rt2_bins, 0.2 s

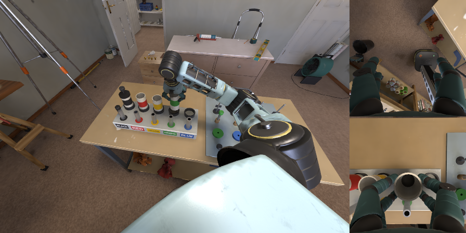R 481 -303 183, 25 -26 -93, -70 -71 0, 37, tips 19 -26 131, 19 27 131, -19 26 131, -19 -24 131. L 443 362 323, 0 0 -100, 0 -100 0, 112, tips 19 66 131, 19 -66 131, -19 -66 131, -19 66 131. Base. Head -35 52. Camera 115 -43 590, 50 -36 -79, -58 -81 0

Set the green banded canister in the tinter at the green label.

0 128 130 125 128 128 128 206 128 128 128 128 128 128 128 128 128 128 128 128 128 128 128 128 128 128 0 128 128 128 128 128 128 128 128 128 128 128 128 128 128 128 128 128
